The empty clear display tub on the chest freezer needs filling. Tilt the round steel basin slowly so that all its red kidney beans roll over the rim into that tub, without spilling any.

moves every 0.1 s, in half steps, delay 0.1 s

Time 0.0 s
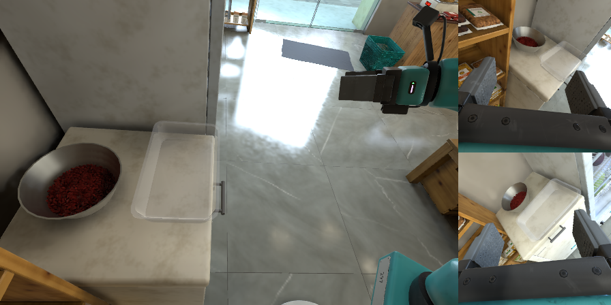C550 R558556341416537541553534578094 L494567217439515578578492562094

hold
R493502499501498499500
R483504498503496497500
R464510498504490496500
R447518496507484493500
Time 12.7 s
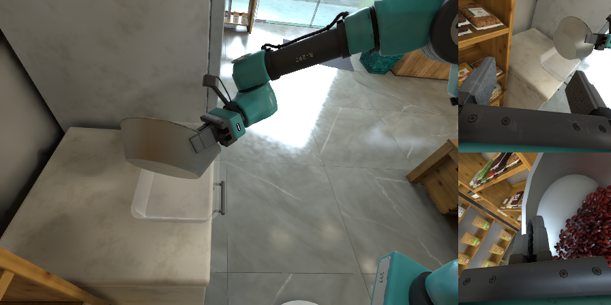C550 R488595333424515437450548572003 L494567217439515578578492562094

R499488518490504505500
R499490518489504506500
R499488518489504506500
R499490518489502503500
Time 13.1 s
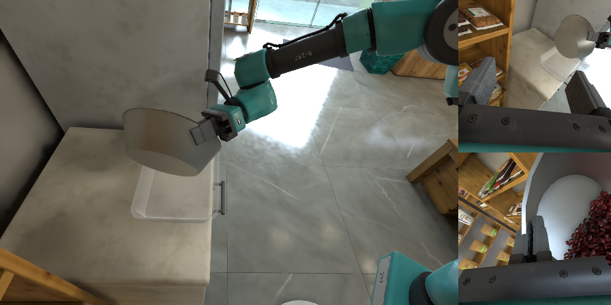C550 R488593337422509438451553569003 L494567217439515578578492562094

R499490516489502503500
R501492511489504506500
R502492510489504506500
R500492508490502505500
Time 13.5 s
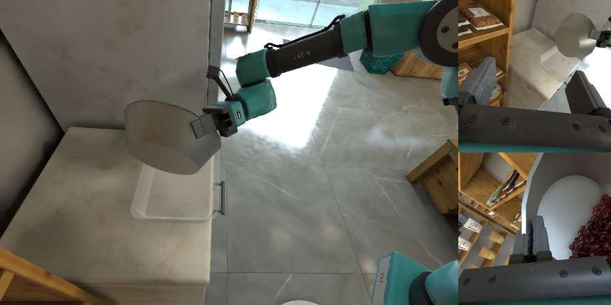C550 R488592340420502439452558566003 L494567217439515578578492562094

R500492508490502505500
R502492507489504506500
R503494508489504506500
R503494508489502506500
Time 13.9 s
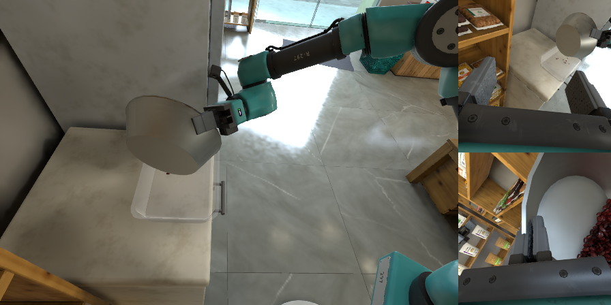C550 R489590342419496441452562562003 L494567217439515578578492562094

R503494508490502505500
R503492508489502503500
R503492508487504505500
R503494508489504506500
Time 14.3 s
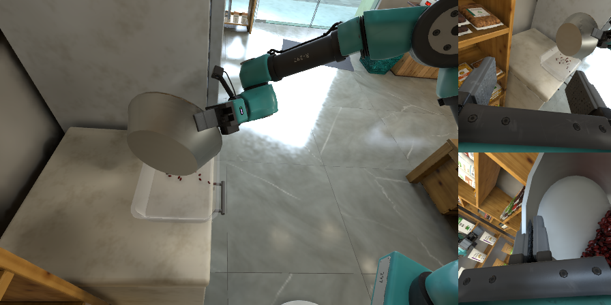C550 R489590344418490443452567557003 L494567217439515578578492562094

R503496508489502506500
R503494508489502506500
R503494508489504506500
R505494507489504506500
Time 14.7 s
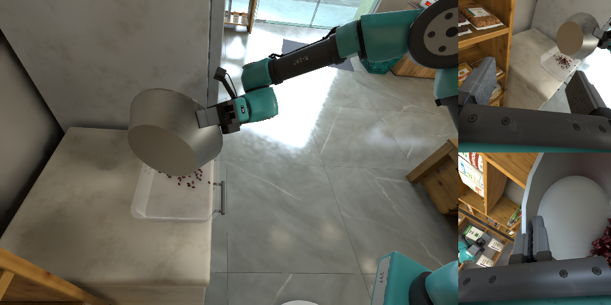C550 R490589345417483447452570552003 L494567217439515578578492562094

R505496510489502506500
R505496510490502505500
R505496507490502505500
R506496508487504505500
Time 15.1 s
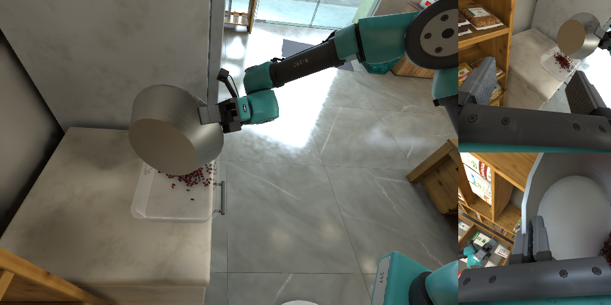C550 R491588347416477450451573548003 L494567217439515578578492562094

R506498511486504506500
R509498514486504506500
R508500515486504506500
R511500518486504506500
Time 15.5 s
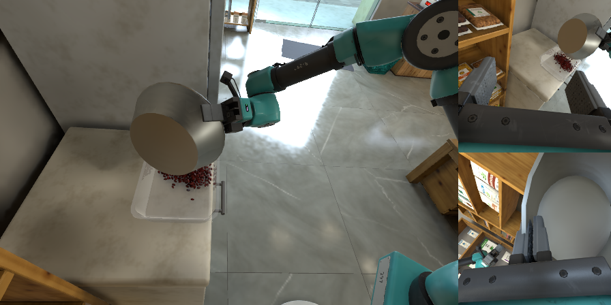C550 R493588350416470455450576543003 L494567217439515578578492562094

R514504518485504508500
R514504523483504506500
R514508529483504506500
R514506532485504508500
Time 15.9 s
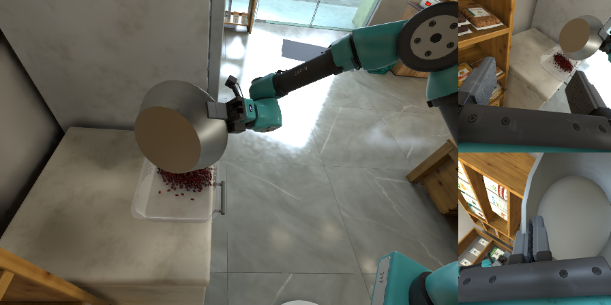C550 R495589354416462462449578535003 L494567217439515578578492562094

R516510533483504506500
R516510533482504508500
R514510532483506509500
R514510529485506508500
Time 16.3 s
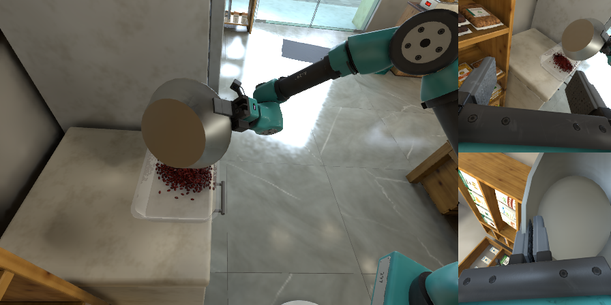C550 R499591361417454470446580527003 L494567217439515578578492562094

R514512526483504506500
R514514523482504508500
R514516523483504509500
R512512519488504508500
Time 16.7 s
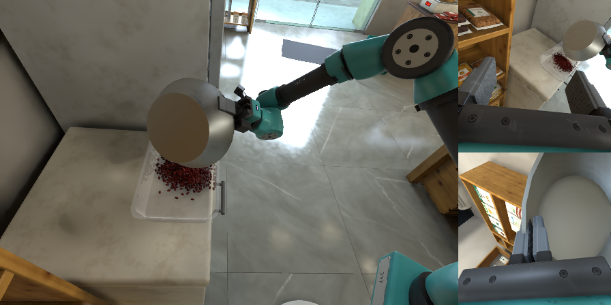C550 R502594367418447479443580520003 L494567217439515578578492562094

R509510514489502506500
R505504507493502505500
hold
R500498500
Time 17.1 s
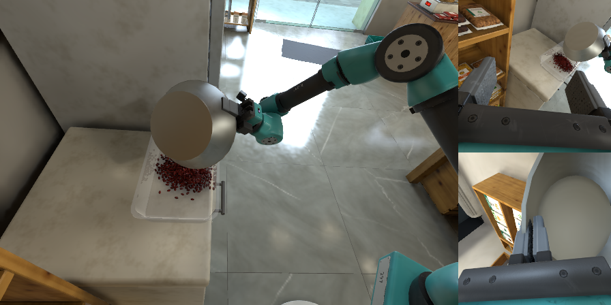C550 R504596370419443484441579516003 L494567217439515578578492562094

hold
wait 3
R501498499
hold
hold
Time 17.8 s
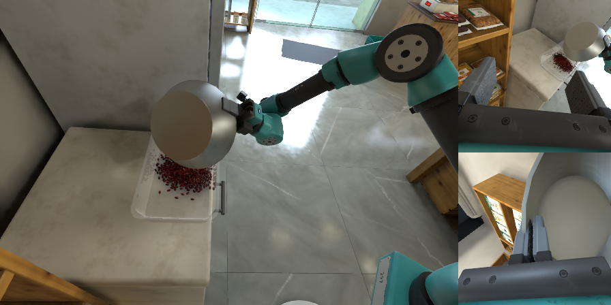C550 R504596369419443484441579516003 L494567217439515578578492562094

R500496500
R500490500504500501500
R499480499510500498500
R491468498518502498500
R486460495527504494500
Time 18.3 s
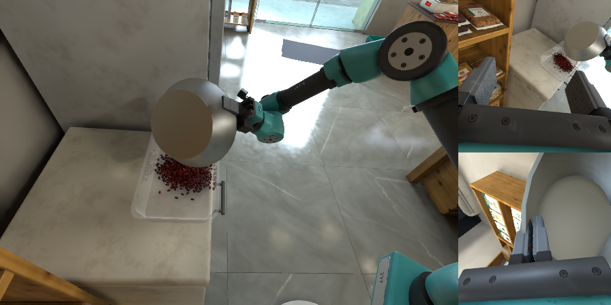C550 R504593369418446481443579521003 L494567217439515578578492562094

R477458493531504493500
R468464490534502493500
R460470488535502494500
R455478487534504493500
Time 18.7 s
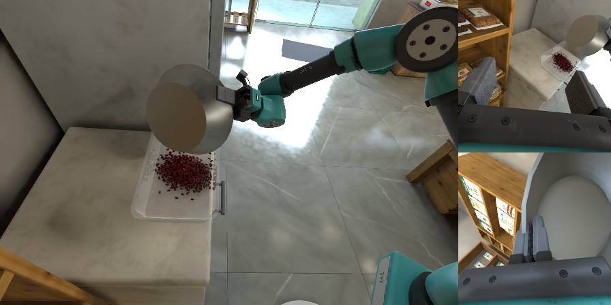C550 R498586368414458471449575541003 L494567217439515578578492562094

R448486483534502493500
R444494482536502493500
R440502480536502493500
R437506478535502494500
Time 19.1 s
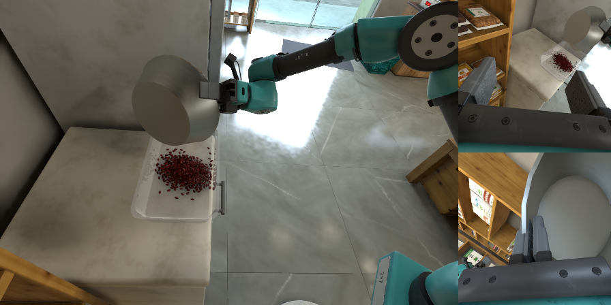C550 R486584364411474463455565561003 L494567217439515578578492562094

R435514473534500493500
R433520469535500491500
R433524469536500493500
R432530468535498494500
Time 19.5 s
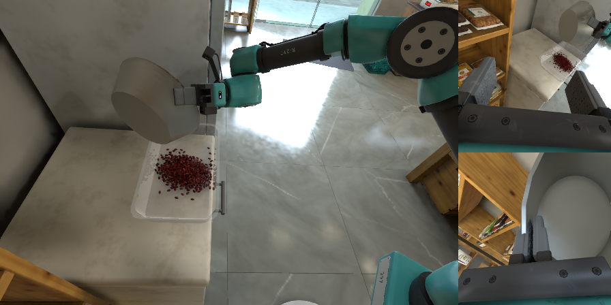C550 R470588358410493458459547578003 L494567217439515578578492562094

R432534465534498493500
R432540462535498491500
R434542462536498493500
R437544462536498493500
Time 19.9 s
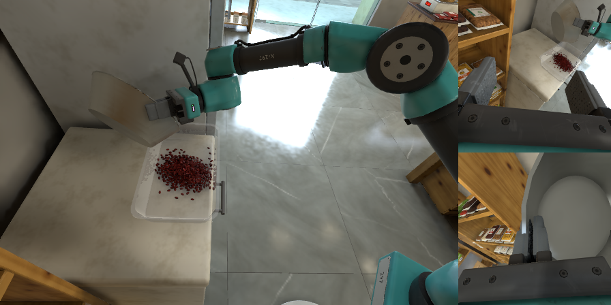C550 R457596351411509456460531587003 L494567217439515578578492562094

R439546461535498491500
R441550460535496491500
R443552459536496490500
R447552460536496490500
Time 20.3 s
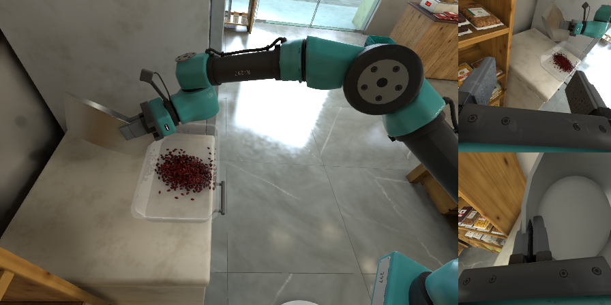C550 R444606343413527458459510591003 L494567217439515578578492562094

R453552460535496491500
R454554461535496491500
R458552462536494490500
R463552464536494490500
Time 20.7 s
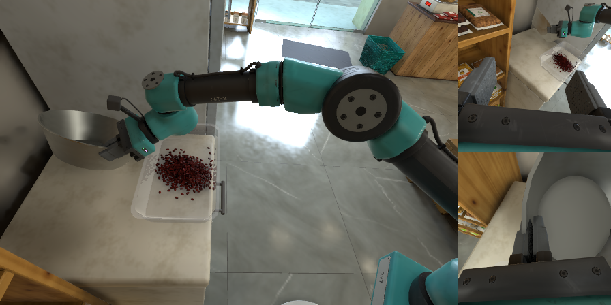C550 R433619333418546466455487588003 L494567217439515578578492562094

R466552466535496488500
R469552466536494487500
R474548469535494488500
R479548473535494488500
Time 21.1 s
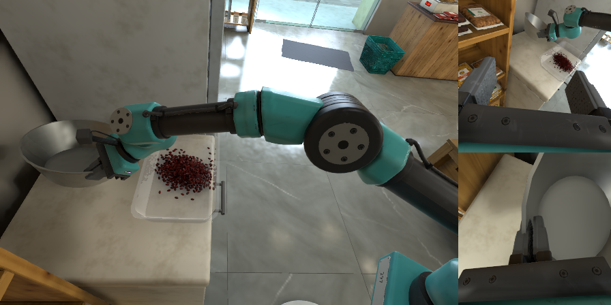C550 R427629327424560475450472582003 L494567217439515578578492562094

R482546475536494487500
R486544477533494487500
R489546476525496490500
R490546478515496495500
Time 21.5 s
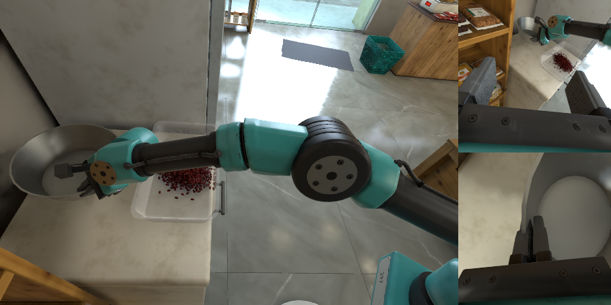C550 R423640321432573488443458570003 L494567217439515578578492562094

R492546482510498498500
R495540485
R498534490
R500526494
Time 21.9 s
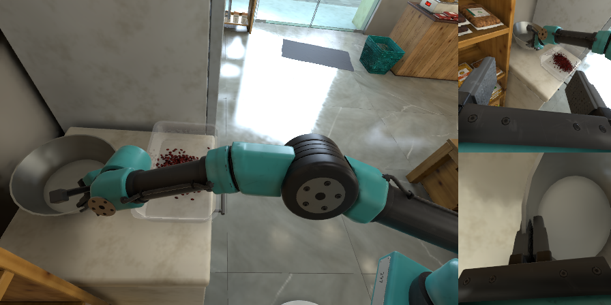C550 R422648318434574490441456568003 L494567217439515578578492562094

R500522497
R501516499
R500510500503500500500
R499504501
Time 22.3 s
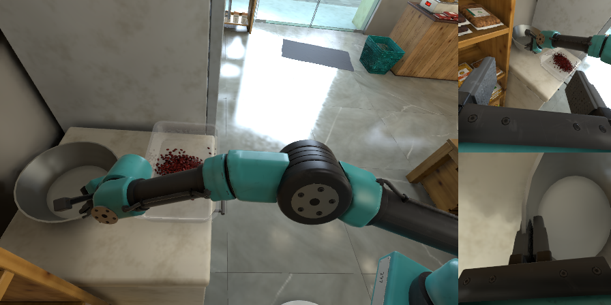C550 R422653317434575490441457568003 L494567217439515578578492562094

R499502501
hold
R500500500
hold
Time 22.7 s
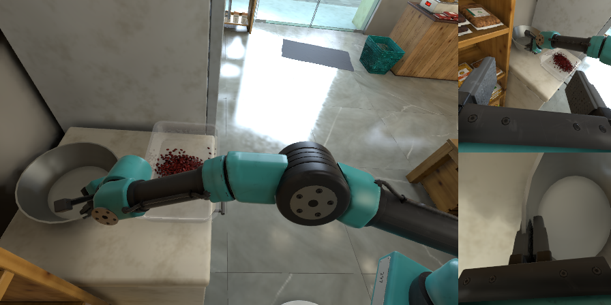C550 R422653317434575491441457568003 L494567217439515578578492562094

R500500500500500500540
R500500500500500500540
R499500501501500501540
hold
hold
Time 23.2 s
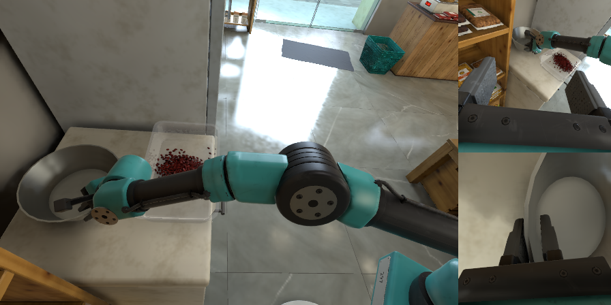C550 R422653318434575491441456568027 L494567217439515578578492562094

hold
hold
hold
R501500499500500500515
R506496500
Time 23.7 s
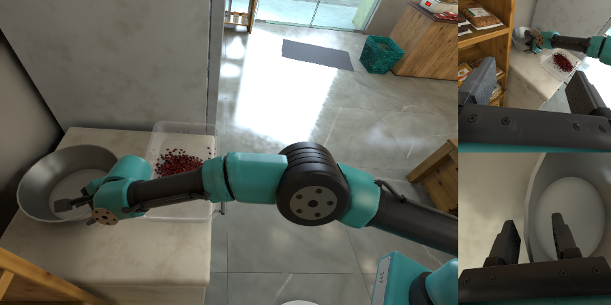C550 R422653318434575491441456568045 L494567217439515578578492562094

R510488501
R517476505
R526466504
R531458504
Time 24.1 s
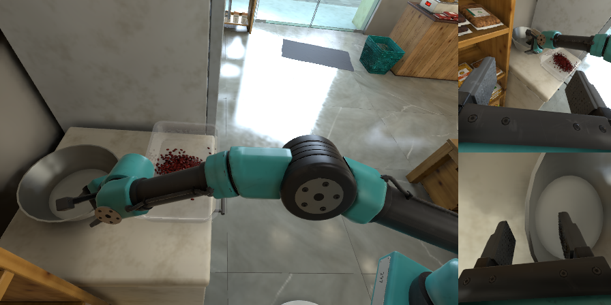C550 R425650318434574491441456568060 L494567217439515578578492562094

R534450504
R534444504
R534438504
R534434504
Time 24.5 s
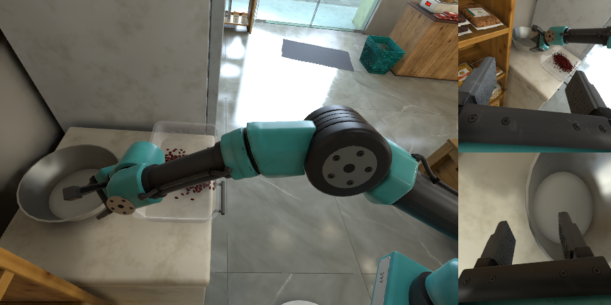C550 R432638319434574491441456568060 L494567217439515578578492562094

R534428504
R531422504
R530418506
R526418504
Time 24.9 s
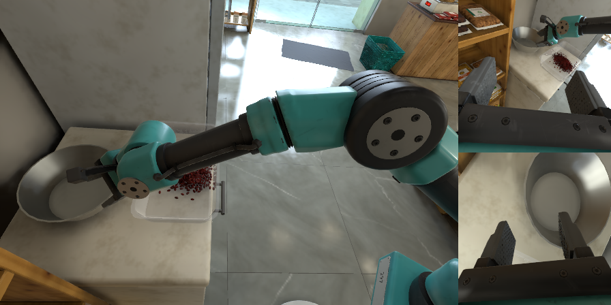C550 R439622320434574491441456568060 L494567217439515578578492562094

R521422503
R516444501
R510462501
hold
